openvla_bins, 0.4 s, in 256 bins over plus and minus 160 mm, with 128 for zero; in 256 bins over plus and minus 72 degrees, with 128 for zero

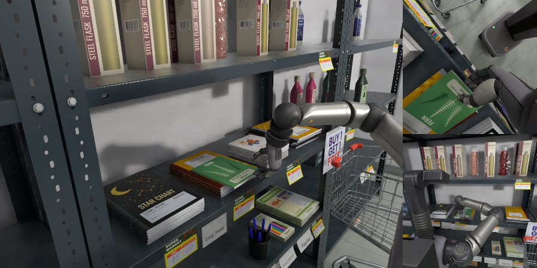R 172 95 869, -58 34 74, 42 90 -8, 28, tips 13 19 105, 17 60 105, 3 60 105, -11 60 102. Base. Camera 459, -5 -95 -32

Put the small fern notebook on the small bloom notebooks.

129 152 137 128 128 128 86 128 128 128 128 128 128 128 128 128 128 128 128 128 128 128
